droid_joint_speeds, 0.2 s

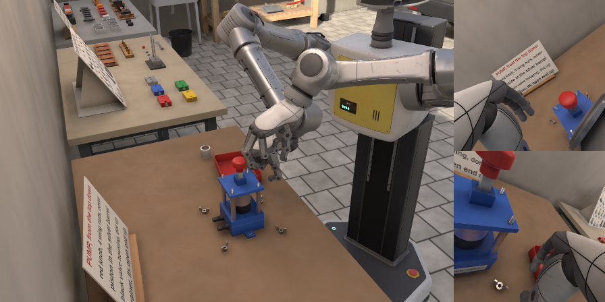R joints 116 28 -108 94 -84 90 -34, 548 -32 66, 1 0 -100, 43 -90 0, 20, tips 16 25 122, 17 75 123, 6 48 76, -11 45 67. L joints 114 62 -94 113 84 -56 60, 663 101 241, -1 1 -100, -93 36 1, 57, tips 13 -14 134, 25 -88 135, 7 -87 135, -11 -43 71. Torso joints 616. Camera 1304 718 785, -55 -66 -51, -75 66 -5

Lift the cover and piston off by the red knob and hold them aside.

[0.11, 0.46, 0.00, 0.36, -0.26, -0.17, -0.55, 0.67, -0.005, -0.033, 0.022, -0.001, 0.036, 0.012, 0.004, -0.005, 0.004, 0.000, -0.002, 0.007, 0.08, -0.49, 0.06, -0.26, -0.01, -0.09, 0.26, 0.50, 0.001, -0.017, 0.000, 0.004, 0.020, -0.001, 0.000, 0.012, 0.000, 0.000, 0.000, 0.005, -0.003]
